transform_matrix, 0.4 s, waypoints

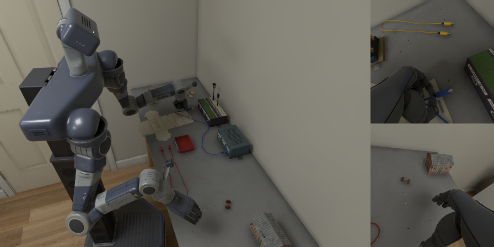R 378 -283 125, 3 27 -96, 90 -42 -9, 96, tips 15 -12 123, 21 106 124, 4 106 125, -13 107 122, -28 104 102. L 435 456 27, 32 -19 -93, 34 -89 30, 0, tips 17 -37 107, 19 -52 108, 7 -45 63, -11 -43 56, -22 -42 51. Base. Camera 355 -824 1020, 4 76 -65, 100 -7 -1
right matrix: 0.426 0.904 0.030 0.378 0.866 -0.418 0.274 -0.283 0.260 -0.090 -0.961 0.125; gripper: 0.096; thumb: 0.015 -0.012 0.123; index: 0.021 0.106 0.124; middle: 0.004 0.106 0.125; ring: -0.013 0.107 0.122; little: -0.028 0.104 0.102
left matrix: 0.884 0.339 0.323 0.435 0.412 -0.890 -0.194 0.456 0.222 0.304 -0.926 0.027; gripper: 0.000; thumb: 0.017 -0.037 0.107; index: 0.019 -0.052 0.108; middle: 0.007 -0.045 0.063; ring: -0.011 -0.043 0.056; little: -0.022 -0.042 0.051
base: 0.000 0.000 0.000

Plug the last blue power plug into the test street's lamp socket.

right matrix: 0.426 0.904 0.030 0.378 0.866 -0.418 0.275 -0.283 0.261 -0.091 -0.961 0.125
left matrix: 0.883 0.389 0.262 0.466 0.445 -0.871 -0.208 0.467 0.147 0.300 -0.942 0.023; thumb: 0.018 -0.043 0.105; index: 0.020 -0.047 0.105; middle: 0.007 -0.044 0.063; ring: -0.010 -0.043 0.055
